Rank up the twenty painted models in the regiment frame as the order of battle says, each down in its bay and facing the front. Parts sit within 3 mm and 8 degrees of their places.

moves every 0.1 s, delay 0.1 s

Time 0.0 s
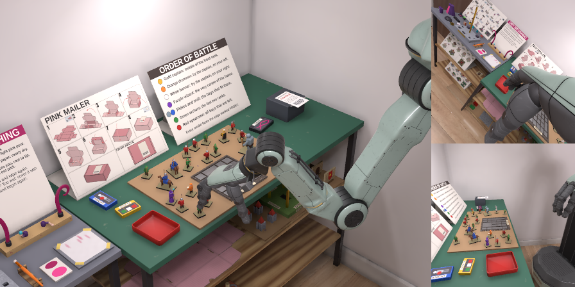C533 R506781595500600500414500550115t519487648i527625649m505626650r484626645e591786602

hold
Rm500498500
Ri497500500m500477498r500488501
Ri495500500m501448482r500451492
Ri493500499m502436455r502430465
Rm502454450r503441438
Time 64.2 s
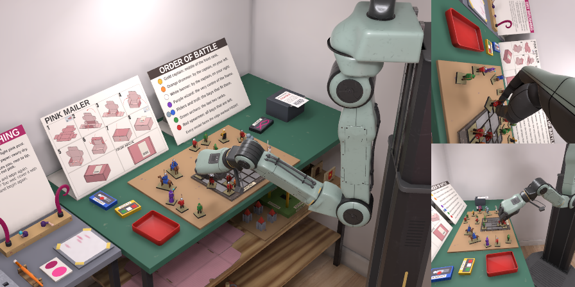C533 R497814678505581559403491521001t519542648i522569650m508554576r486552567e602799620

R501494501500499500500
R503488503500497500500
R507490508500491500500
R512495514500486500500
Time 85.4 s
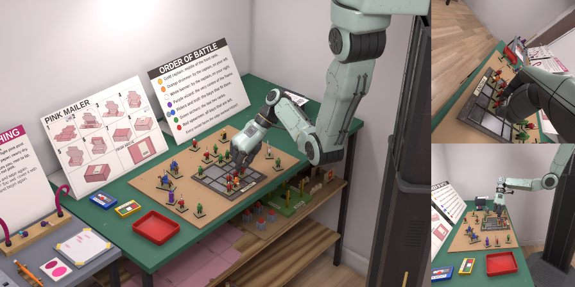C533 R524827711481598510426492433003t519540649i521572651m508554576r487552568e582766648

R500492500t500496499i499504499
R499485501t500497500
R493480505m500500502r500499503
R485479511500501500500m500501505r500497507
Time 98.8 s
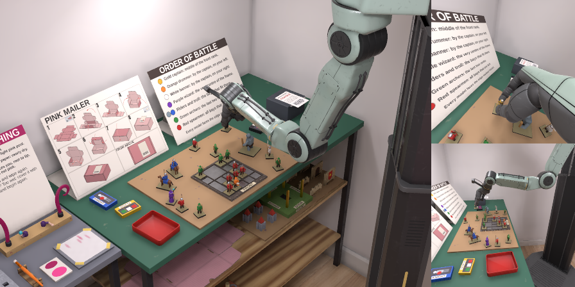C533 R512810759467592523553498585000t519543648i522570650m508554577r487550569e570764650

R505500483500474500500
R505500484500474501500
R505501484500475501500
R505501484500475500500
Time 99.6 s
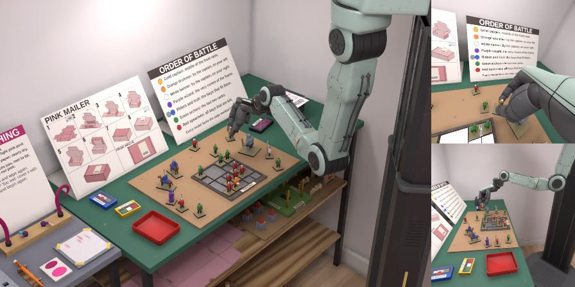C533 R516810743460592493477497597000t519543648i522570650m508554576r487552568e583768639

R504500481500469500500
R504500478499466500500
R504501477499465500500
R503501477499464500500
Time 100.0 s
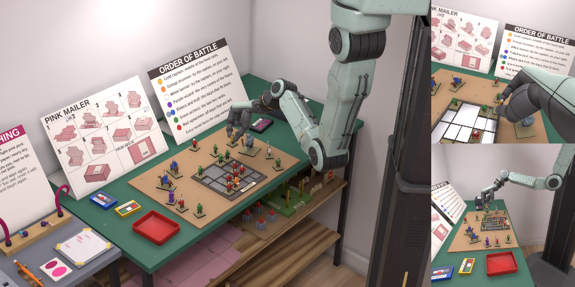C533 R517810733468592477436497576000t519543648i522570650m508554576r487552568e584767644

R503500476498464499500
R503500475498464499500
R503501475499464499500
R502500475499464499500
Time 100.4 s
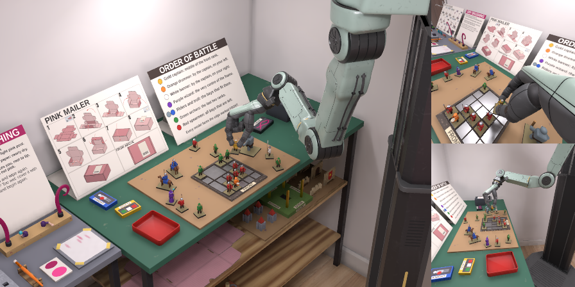C533 R519810722484592463405497533000t519543648i522570650m508554576r487552568e581764655

R502500474499465499500
R502500475499466499500
R502500480499473499500
R501500486498482498500t502509497
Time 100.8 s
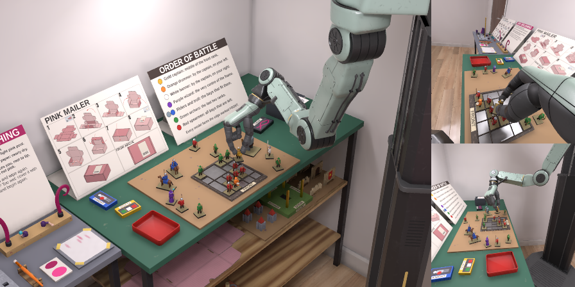C533 R521810711505592461402497480000t519543648i522570650m508554576r487552568e576761663

R501500493499490498500
hold
R501499499499500500500
hold
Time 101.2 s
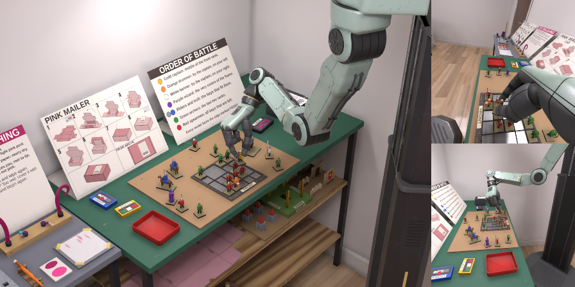C533 R522810707513592462407498463000t520543648i522570650m508554576r487552568e573759665

R500500500
R499501500
Re499494500
R500501500e500489500
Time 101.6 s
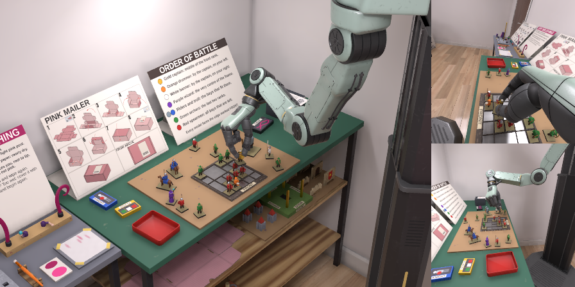C533 R522810707512591461407497464000t520543648i522570650m508554576r487552568e573759665

Re500485501
Re500483501
Re499482501
R500500500e499483501
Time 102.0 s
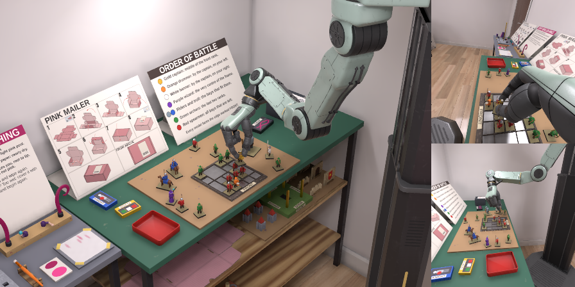C533 R522810707513591461407497464000t520543648i522570650m508554576r487552568e573753666

R500499500e499484501
Re499487501
hold
hold
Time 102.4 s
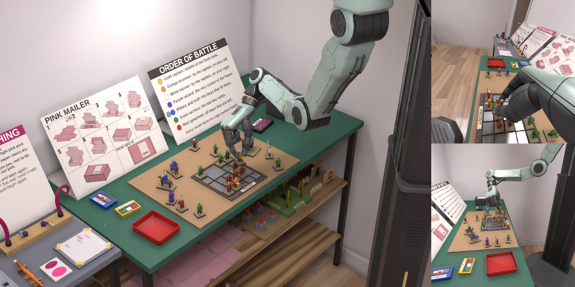C533 R522810707513591461407497464000t520543648i522570650m508554576r487552568e573746666

hold
hold
R500498499
R500494499
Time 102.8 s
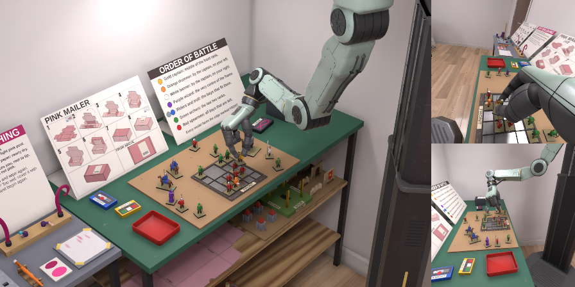C533 R522810707512591461407497464000t520543648i522570650m508554576r487552568e573746666

R500491500
R500493499500498500500
R501497496500495500500
R501501492500489500500
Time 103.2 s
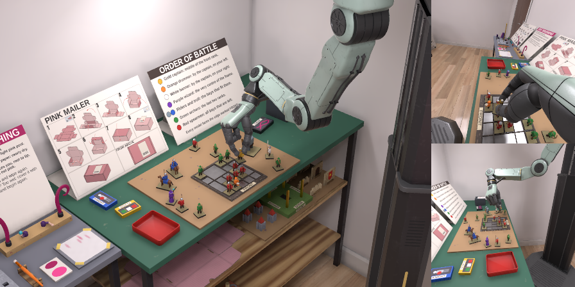C533 R522807707513591462407497463000t520543648i522570650m508554576r487552568e573746666

R501505488500484500500
R501514486500482499500
R502523487500484499500
R501529492500490500500
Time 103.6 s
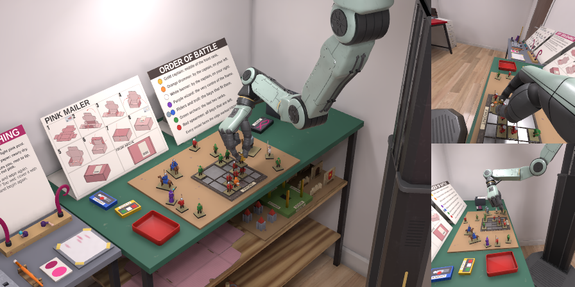C533 R523810702521591465417498444000t520543648i522570650m508554576r487552568e569745667

R500531497500496500500
R500524499
R500514500
R500506500
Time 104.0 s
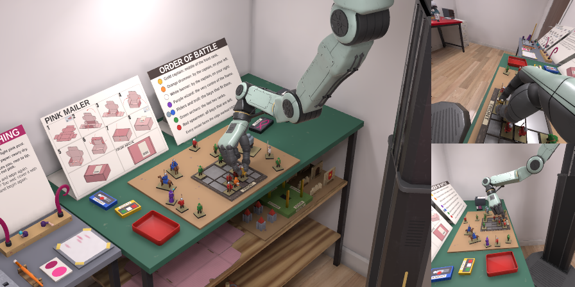C533 R523823700525591467423498436000t520543648i522570650m508554576r487552568e566742671

hold
R500500500
hold
hold
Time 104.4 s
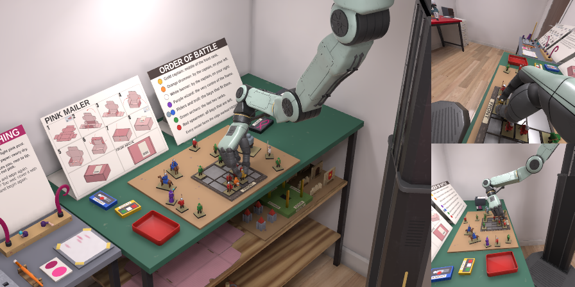C533 R523824700525591467423498436000t520543648i522570650m508554576r487552568e565742671

R501502501500499501500
R501505501
R501506501
R500506500
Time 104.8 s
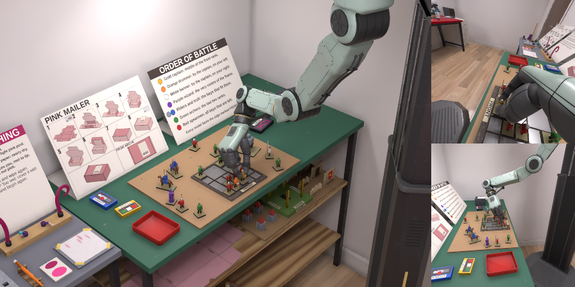C533 R523826700524591468423497436000t520543648i522570650m508554576r487552568e565741672

R500504500
hold
hold
R500499500500499500500t502507498i501493498
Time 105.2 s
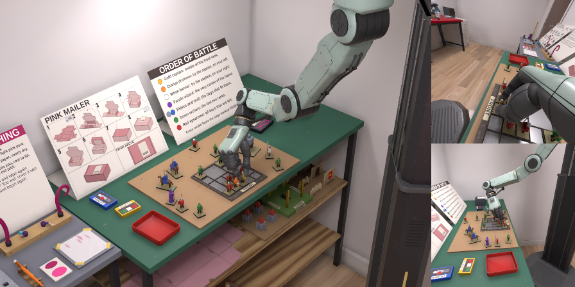C533 R523827701524591468423497436000t520543648i522570650m508554576r487552568e565740674

Rt500502499i500498499
Rt500499500i500501500
hold
Ri500501500
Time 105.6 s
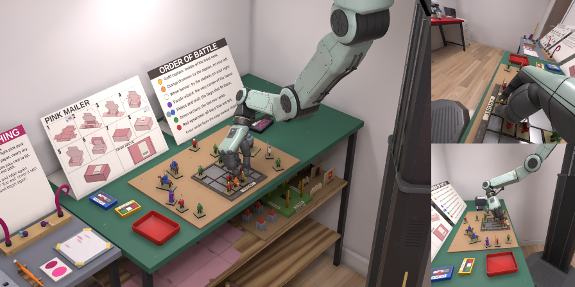C533 R523827701524591468424497435002t520541648i522572650m508554576r487552568e564740674

Rt500499500i500501500
R500499500
R500492500t500497500i499503500
R500484499
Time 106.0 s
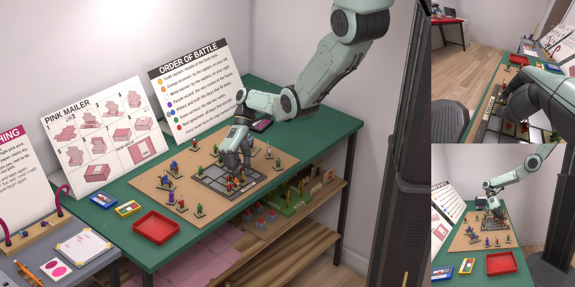C533 R523827701524591468424497435004t520540648i522573650m508554576r487552568e564740674

R498479497501500501500i500501500m500500502r500499502
R495480492503501502500t500498500i500501500r500498506
R488488483505503505500m500499508r500497508
R481496474507504507500m500499505r500498508
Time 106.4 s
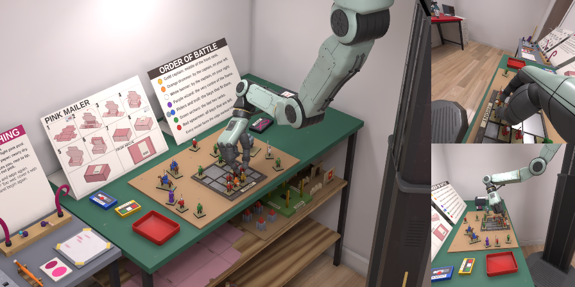C533 R521818699521593471423498436008t520538648i521575650m508554578r487550572e567745667

R476499468509505509500m500499509
R473499464510506510500t500499500r500500503
R471500461511506511500i499500500m499500506r500500502
R470500460512506512500
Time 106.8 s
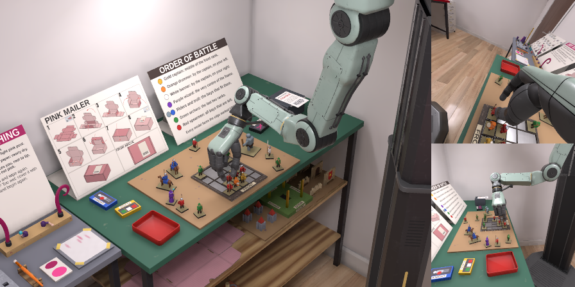C533 R509818685507598484419496442008t519537648i521576650m508552587r487549578e574753648

R469500459513507512500
R468500458513507511500
R471501461512506511500
R475504467511505510500
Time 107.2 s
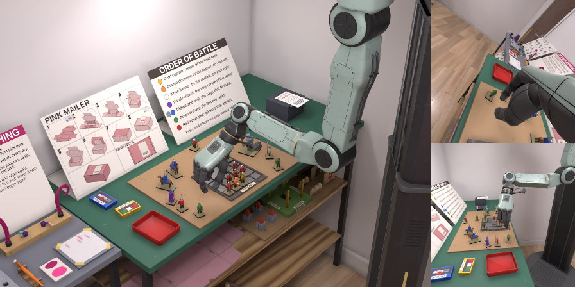C533 R495818668491600504414495449009t519536648i521576650m508552589r487549579e584757629

R482507477508504507500
R491509488504502504500
R497509496501501502500
hold
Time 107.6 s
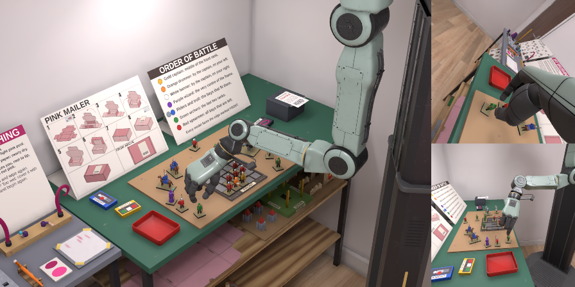C533 R488821660484598515413493452009t519536648i521576650m508552589r487549579e591757622

hold
hold
R500505500
R499510500
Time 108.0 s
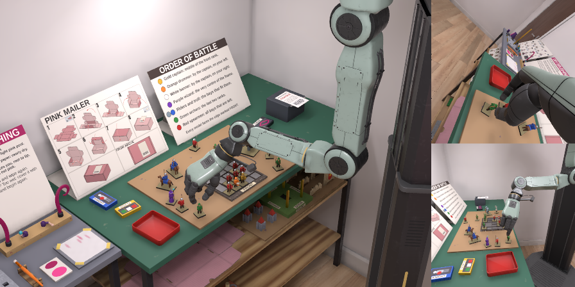C533 R488822660483598515412492452009t519536648i521576650m508552589r487549579e592757622

R499512500
R499512500
R500509500
R500506500
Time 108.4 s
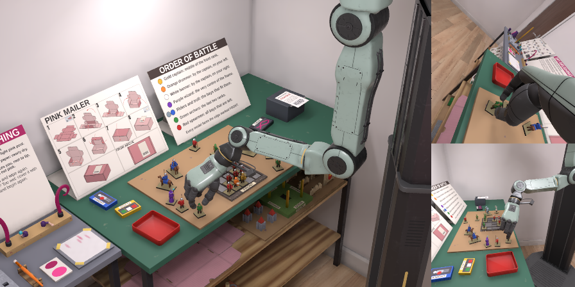C533 R488827660484598515412492452009t519536648i521576650m508552589r487549579e591757623

R500503500
R500501500
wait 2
Rt500502500i500497500
Rt500504500i500496500
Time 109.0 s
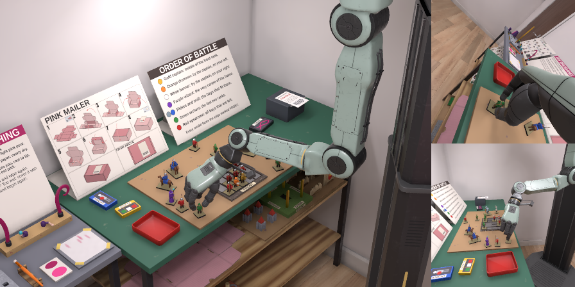C533 R488828660483598515412492452009t519536648i521576650m508552589r487549579e591757623

Ri501496500
Rt500503500i501495500
Rt500503500
Ri500495500
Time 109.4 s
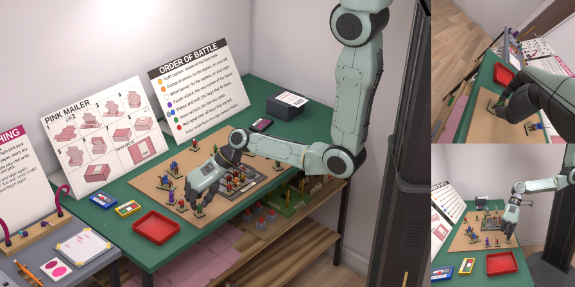C533 R488828660483598515412492452002t520540648i522571650m508552589r487549579e591757623

Rt500501500i500498499
Rt501504499i501495498m500500498r500500498
Rt501509497i502491496m501500496r500500496
hold
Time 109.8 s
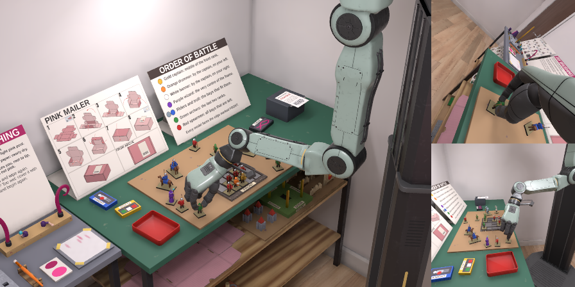C533 R488828660483598515412492452001t520540648i522569650m508552588r487549578e591757623

R500496501t501509497m500500496r500500497
R500488503i501492498m500500496r500500497
R502477512500498500500m500500496r500500497
R504465526500496500500m500500496r500500497
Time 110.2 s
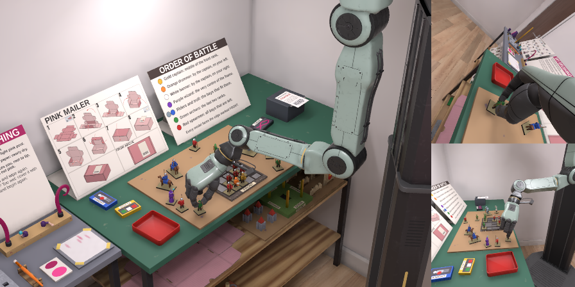C533 R488825661483598515413492452000t520542648i522569650m508552583r487549574e591757623

R504465541500494500500i501491497m500500496r500501497
R506477552500493500500
R507492558500492499500m500500497r500501497
R507505559500492499500
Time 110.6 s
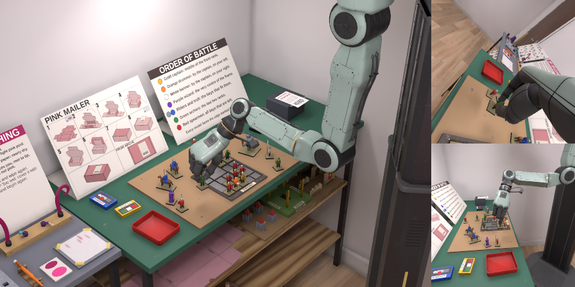C533 R490813680481597513418492444000t520541648i522569650m508553579r487550570e584757629

R506515554500492499500m500501498r500501498
R506523545500494499500
R505523532501496499500
R502517517
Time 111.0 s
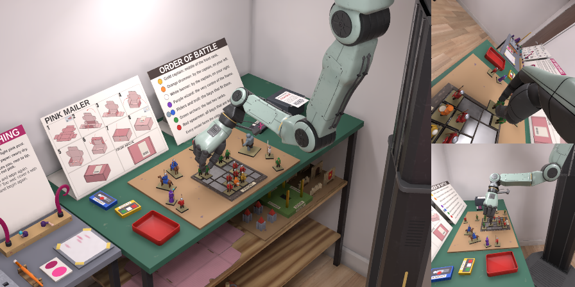C533 R493820702481598510424492435001t520541648i522569650m508554577r487551568e573753648

R501510506501499500500
R501504501
hold
Rm500501499r499501499
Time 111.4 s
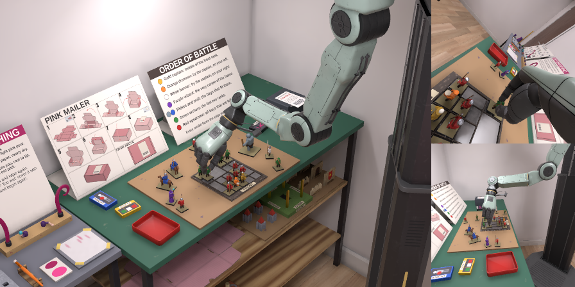C533 R494824705480597511425492434001t520541648i522569650m508554576r487551568e571751653

hold
R500502500
R500504499
R500505499
R500506500
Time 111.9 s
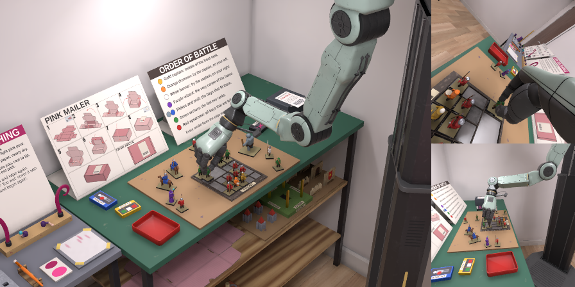C533 R494825705480597511425492434001t520541648i522569650m508555576r486552567e571751653

R500505500
hold
hold
R500500500t501507498i501493498
